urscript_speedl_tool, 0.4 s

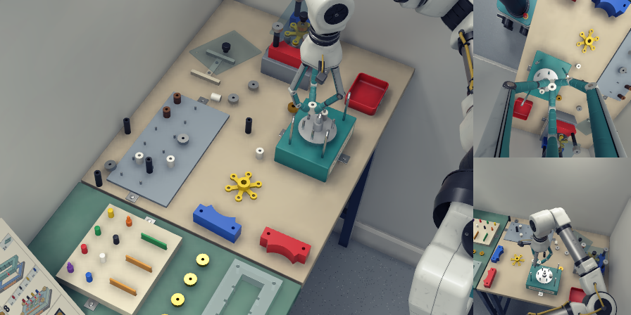R 210 1273 1112, 0 100 -1, -82 1 57, 12, tips 0 -12 198, 10 6 199, -11 7 198. Base. Camera 1439, 3 80 60, 100 -4 0

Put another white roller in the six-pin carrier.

speedl(in_tool([-0.010, 0.017, 0.063, 0.00, 0.00, -0.06]), a=5)
rq_move(255)
set_thumb([0.000, 0.001, 0.003])
set_index([0.002, -0.003, 0.000])
set_middle([-0.002, -0.005, 0.001])
set_base([0.000, 0.000, 0.000])
